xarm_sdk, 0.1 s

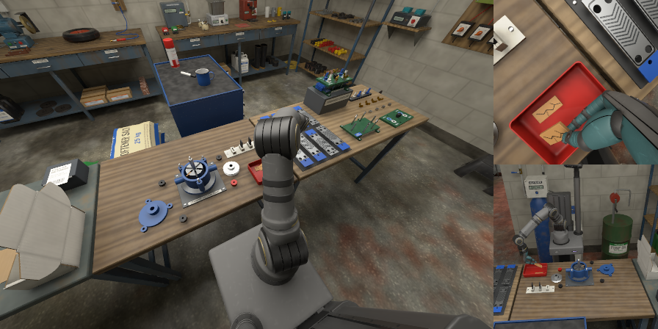R 394 -189 82, 1 81 -59, 0 -59 -81, 0, tips 13 32 105, 14 46 106, 6 37 57. Base. Camera 8 124 660, 56 -28 -78, -45 -89 0
arm.set_servo_cartesian([393.7, -188.9, 82.1, -126.0, 0.0, -0.5])
arm.set_gripper_position(0)
arm.move_thumb(12.7, 32.5, 104.9)
arm.move_index(13.5, 46.1, 105.8)
arm.move_middle(5.5, 36.8, 56.6)
base.move(0.0, 0.0, 0.0)

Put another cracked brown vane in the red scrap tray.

arm.set_servo_cartesian([393.9, -187.9, 62.7, -126.0, 0.0, -0.5])
arm.move_thumb(13.6, 37.8, 103.5)
arm.move_index(14.4, 39.8, 104.1)
arm.move_middle(5.5, 36.8, 56.7)
base.move(-0.1, -0.1, 0.0)
